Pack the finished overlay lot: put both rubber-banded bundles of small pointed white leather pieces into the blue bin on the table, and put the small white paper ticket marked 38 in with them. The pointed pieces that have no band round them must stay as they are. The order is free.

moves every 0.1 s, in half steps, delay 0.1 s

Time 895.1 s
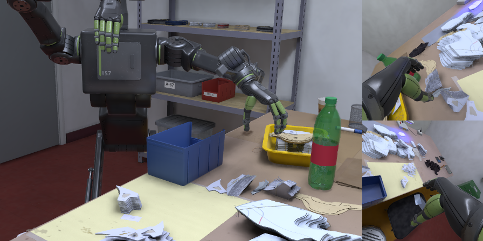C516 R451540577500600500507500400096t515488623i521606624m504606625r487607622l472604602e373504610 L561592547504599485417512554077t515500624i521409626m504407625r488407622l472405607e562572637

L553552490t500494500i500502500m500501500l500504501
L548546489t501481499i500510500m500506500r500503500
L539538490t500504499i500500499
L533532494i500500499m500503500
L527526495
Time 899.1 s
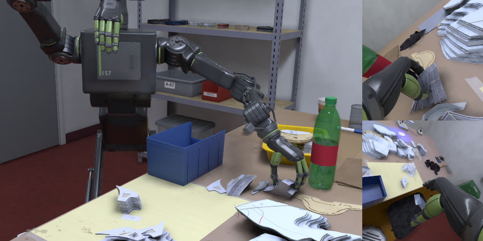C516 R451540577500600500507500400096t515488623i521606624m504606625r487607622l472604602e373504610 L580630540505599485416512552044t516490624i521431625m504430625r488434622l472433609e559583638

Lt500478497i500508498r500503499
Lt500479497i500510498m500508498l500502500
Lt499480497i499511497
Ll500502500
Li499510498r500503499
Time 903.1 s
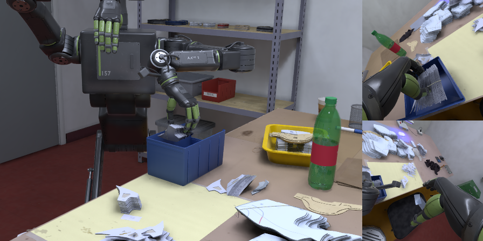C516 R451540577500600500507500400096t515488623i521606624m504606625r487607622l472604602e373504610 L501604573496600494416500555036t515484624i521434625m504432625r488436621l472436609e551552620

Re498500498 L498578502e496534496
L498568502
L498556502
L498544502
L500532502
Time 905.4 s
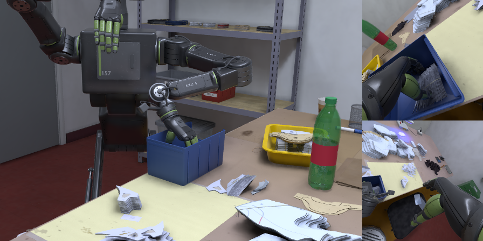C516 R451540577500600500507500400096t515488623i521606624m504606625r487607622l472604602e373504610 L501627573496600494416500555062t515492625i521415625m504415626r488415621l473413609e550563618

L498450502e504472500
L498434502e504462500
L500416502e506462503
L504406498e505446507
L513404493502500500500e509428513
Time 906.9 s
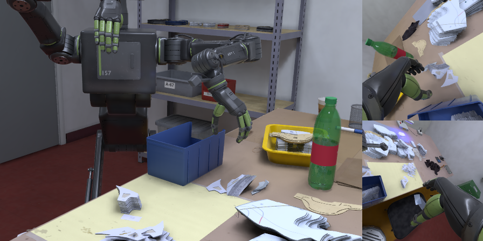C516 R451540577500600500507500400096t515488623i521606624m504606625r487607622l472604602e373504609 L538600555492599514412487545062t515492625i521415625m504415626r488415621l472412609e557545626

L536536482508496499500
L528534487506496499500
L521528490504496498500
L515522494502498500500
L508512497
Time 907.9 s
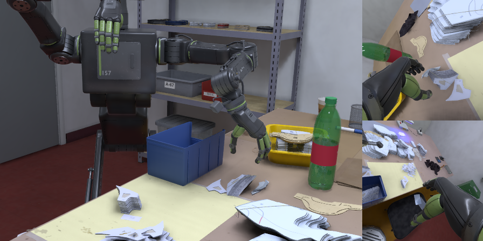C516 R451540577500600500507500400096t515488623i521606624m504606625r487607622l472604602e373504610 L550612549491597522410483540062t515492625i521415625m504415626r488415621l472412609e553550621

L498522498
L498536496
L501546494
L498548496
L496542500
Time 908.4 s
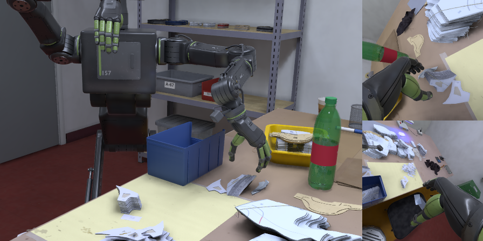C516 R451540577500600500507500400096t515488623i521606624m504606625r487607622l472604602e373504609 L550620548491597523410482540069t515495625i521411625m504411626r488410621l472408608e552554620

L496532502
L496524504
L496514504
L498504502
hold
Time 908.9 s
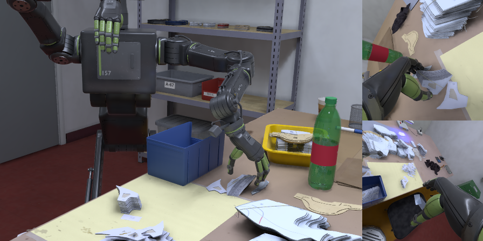C516 R451540577500600500507500400096t515488623i521606624m504606625r487607622l472604602e373504610 L549629548491597522410483540069t515495625i521411625m504411626r488410621l472408608e551558619

hold
hold
L498498502t500489500i500512500m500512500r500512500l500514501
L498500502
L498502502t500489500i500511500m500512500r500512500l500512500
Lt500490500i500512500m500513500r500512500l500510500
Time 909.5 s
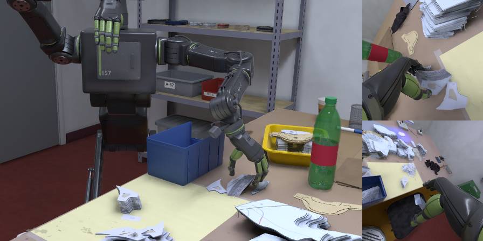C516 R451540577500600500507500400096t515488623i521606624m504606625r487607622l472604602e373504610 L549629548491597522410483540053t515488625i521420626m504420626r488419622l472420610e551559619

L500500502t500491500i500512500m500513500r500512500l500511500
L500500502t500490500i500513500m500512500r500512500l500511500
L498502502t500489500i500506500r500505500l500505500
L498502502t500497499i500503499m500502499r500508500l500506500
L498502502t501488497i499508498m500506498r500509500l500507500
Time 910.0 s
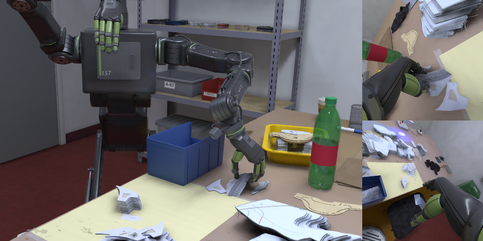C516 R451540577500600500507500400096t515488623i521606624m504606625r487607622l472604602e373504610 L550630548491597522410483540024t515475625i521436626m504436626r488435622l472435609e550559619

Lt502482495i499512497m500508498r500509500l500507500
L498500502t502480494i499512497m500508498
hold
Lm500506498r500502500l500502500
Lt501487496i500507498m500505498
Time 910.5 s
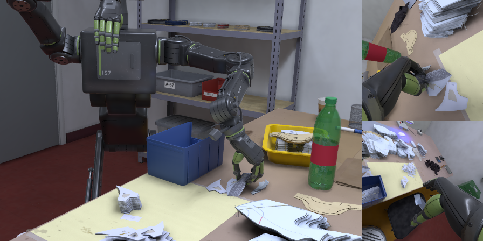C516 R451540577500600500507500400096t515488623i521606624m504606625r487607622l472604602e373504610 L549631548491597522410483540012t515468623i520442625m504440625r488445622l472442610e550560619

Lt501490497l500502500
Lt501492498i500505499m500504499r500501500
Lt501494499i500504499r500501500l501502500
Lt501496499i500503499
Lt500496499m500503499r500501500
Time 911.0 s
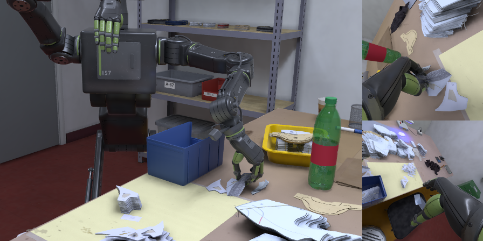C516 R451540577500600500507500400096t515488623i521606624m504606625r487607622l472604602e373504610 L549631548491597522410483540013t515469624i521442625m504441625r488447622l472445610e550560619

Lt500496500i500502500m500502500r500501500
Lt500497500
hold
Lm501503499r500502500l500501500
L498496502
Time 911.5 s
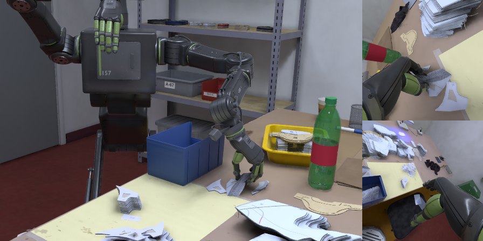C516 R451540577500600500507500400096t515488623i521606624m504606625r487607622l472604602e373504610 L549631548491597522410483540015t515471625i521442626m504442626r488448622l473446610e550560619

L498492502
L498486502
L498476502e500486498
L498462502e502480500
L498446502l500501500e504476502
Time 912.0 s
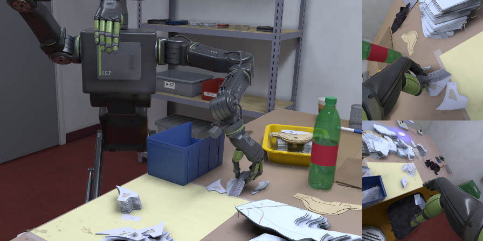C516 R451540577500600500507500400096t515488623i521606624m504606625r487607622l472604602e373504610 L549629548491597522410483540014t515472625i521442626m504442626r488449622l473447610e551558619

L498432504
L496426504
L493428505
L491434507
L493446507502500500500
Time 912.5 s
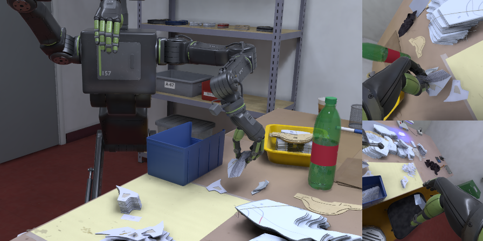C516 R451540577500600500507500400096t515488623i521606624m504606625r487607622l472604602e373504610 L549612548491597522410483540014t515472625i521442626m504442626r488449622l473448610e552551621

L493456505
L496474502
L498490502
L498496502
hold
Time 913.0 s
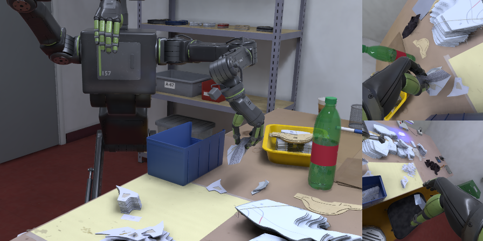C516 R451540577500600500507500400096t515488623i521606624m504606625r487607622l472604602e373504610 L548603549491597523410482540014t515472625i521442626m504442626r488449622l473448610e552548621

hold
hold
L488486513500502500500
L479474526500504498500e509484511
L469464539502506498500e514478520
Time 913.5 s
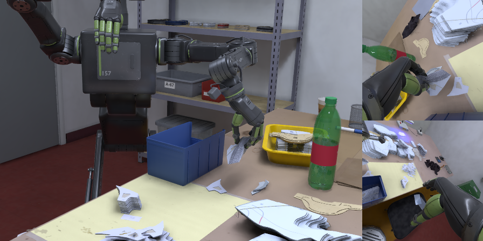C516 R451540577500600500507500400096t515488623i521606624m504606625r487607622l472604602e373504610 L547602550491597523410482540014t515472625i521442626m504442626r488449622l473448610e553547622

L462460550504508498500
L451460561504510498500
L441464572504512496500
L437474577504512496500e514484522
L434484581504512498500e508472519
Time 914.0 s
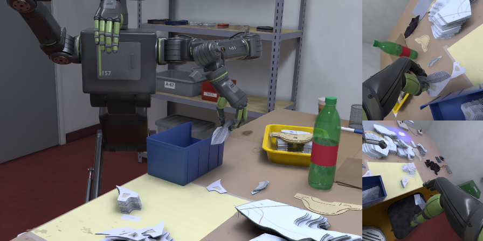C516 R451540577500600500507500400096t515488623i521606624m504606625r487607622l472604602e373504610 L536593565496596526413483547014t515472625i521442626m504442626r488450622l473448610e557542628

L434492581506512499500e500456516
L434498581506512497500e493448511
L435510579504512496500e487452505
L439526574504510498500e487472494
L460556548504506500500e490504485
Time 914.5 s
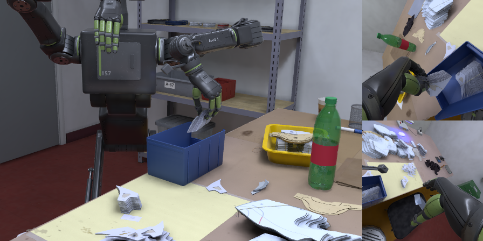C516 R451540577500600500507500400096t515488623i521606624m504606625r487607622l472604602e373504610 L519593586502595530419484556014t515472625i521442626m504442626r488450622l473448610e557532632

L482584520
L495590506
L498582502
L498572502
L498562502
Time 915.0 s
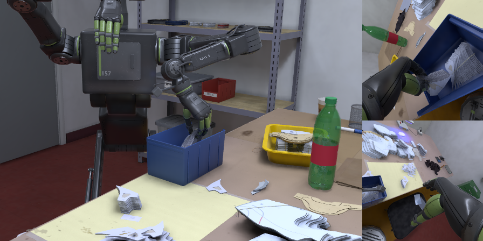C516 R451540577500600500507500400096t515488623i521606624m504606625r487607622l472604602e373504609 L514613593503595532420483558014t515472625i521442626m504442626r488450622l473448610e555538627

L498550500
L498542502
L498532502
L498522502
L498510500
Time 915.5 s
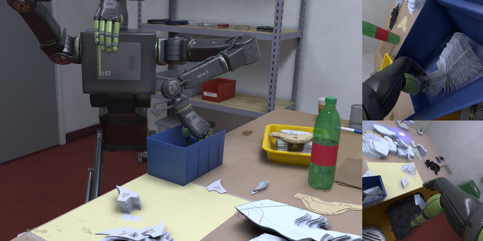C516 R451540577500600500507500400096t515488623i521606624m504606625r487607622l472604602e373504610 L514627593502595532420483558014t515472625i521442626m504442626r488450622l473448610e554545623

hold
hold
hold
L500498504t500498499i500499500m499500500r499497500l499497500
Lt500506500i500489501m499489501r499488501l497487502
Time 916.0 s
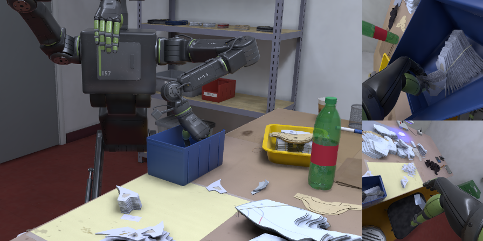C516 R451540577500600500507500400096t515488623i521606624m504606625r487607622l472604602e373504610 L514629593502595532420483558014t515472625i521442626m504442626r488449622l473448610e554546623

Lt500515499i500480500m500483500r500477501l498474501
Lt500517499i500477499m500481499r500475500l501473500
Lm500485499r501483499l502481498
Lt500506500m500490500r501490499l502490498
Li500498500r500493499
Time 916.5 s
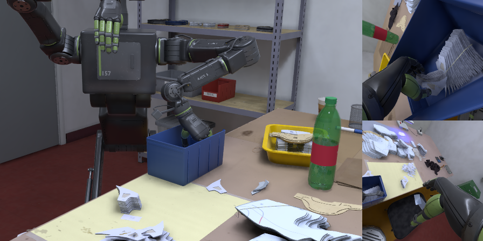C516 R451540577500600500507500400096t515488623i521606624m504606625r487607622l472604602e373504610 L514629593502595532420483558055t515489624i521417625m504420625r487422622l472417610e554546623

hold
hold
hold
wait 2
R494500495508502487500 L498486500
R493504487515506472500 L498472500
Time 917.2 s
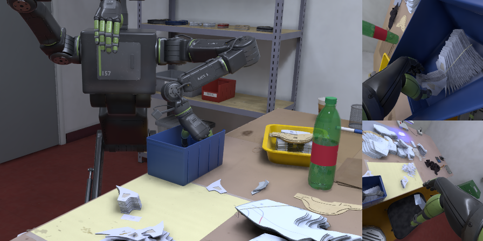C516 R451540577500600500507500400096t515488623i521606624m504606625r487607622l472604602e373504610 L514629593502595532420483558059t515490624i521416625m504417626r487416621l472414609e554546623

R490510479523510460500 L496454500
R489512475530512451500 L496438500
R487516472537516444500 L498422502
R489520471541518440500 L500410502
R491524471543520441500 L506402505e505454525
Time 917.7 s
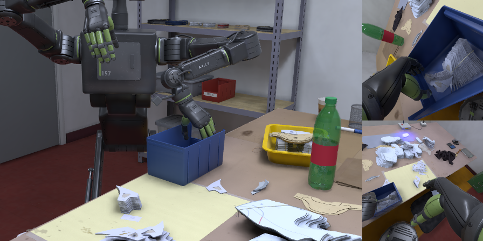C516 R451543572539590522501523403096t515488623i521606624m504606625r487607622l472604602e360518604 L514615593502595531420483558059t515490624i521417625m504417626r487416621l472414609e556541626

R491526471545524441500 L517402506
R491528471549526443500 L547418511
R495530473551524445500 L576442519
R499530476552526448500e465574504 L594460525
R499530478552526450500 L598470525500500498500
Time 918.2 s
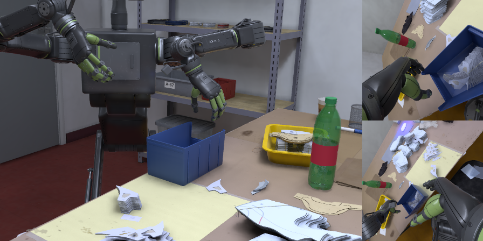C516 R451549564583540538505563422096t515488623i521606624m504606625r487607622l472604602e347540602 L523593595502595531420483558059t515490624i521417625m504417626r487416621l472414609e563534640

R499532478554526452500 L590476524
R499534478558526454500 L580478521
R498534480559526457500 L570478518
R500534480559526458500 L560480517502500498500
R502534482561524459500 L549484514
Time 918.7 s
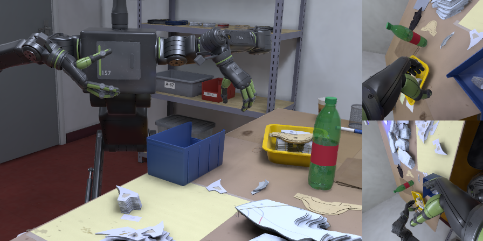C516 R451555556596482520525589461096t515488623i521606624m504606625r487607622l472604602e341559604 L547587600502595531421483558059t515490624i521417625m504417626r487416621l472414609e572543660

R504532484561522459500 L541486511
R504532484563522461500 L531488510
R506532485565522463500 L521492508
R506530485565522463500 L509494505
R506530485565520463500 L502496502
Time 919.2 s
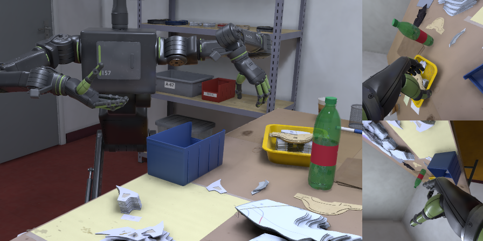C516 R452564549582448477555584506096t515488623i521606624m504606625r487607622l472604602e341575608 L558584603503595532421483558059t515490624i521417625m504417626r487416621l472414609e574547667

R506530485566518465500
R508530485566518465500
R508528485566518465500
R508528483568518468500
R506530481568518470500
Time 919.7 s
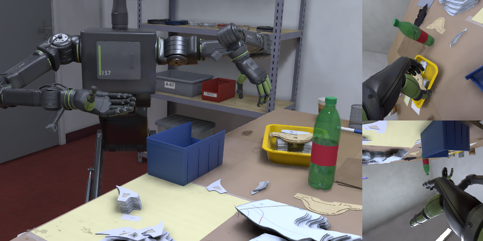C516 R454573542556455431581545536096t515488623i521606624m504606625r487607622l472604602e344585609 L558584603503595532421483558059t515490624i521417625m504417626r487416621l472414609e574547667

R506530479568520470500
R507530477568520470500
R509532477570520470500
R507534475570522472500e528500483
R507532473569522474500e530496481
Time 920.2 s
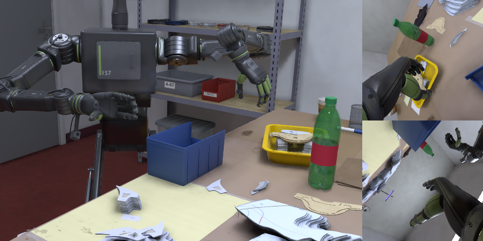C516 R455584535533498406594494533096t515488623i521606624m504606625r487607622l472604602e349587607 L558584603503595532421483558059t515490624i521417625m504417626r487416621l472414609e574547667

R507536471569524476500e533490478
R508538469569526478500
R508540467569528478500
R508540467569530480500
R508542467568532484500
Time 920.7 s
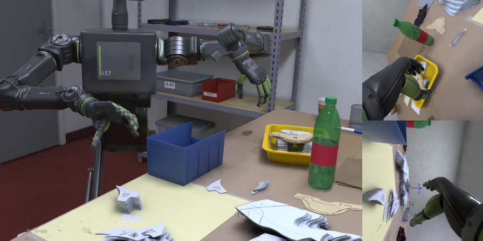C516 R457597526517554417592462494096t515488623i521606624m504606625r487607622l472604602e359584601 L558584603503595532421483558059t515490624i521417625m504417626r487416621l472414609e574547667

R508542465566534485500
R508544467566538487500
R508544467566540489500
R508538469559540493500
R505532474551538496500
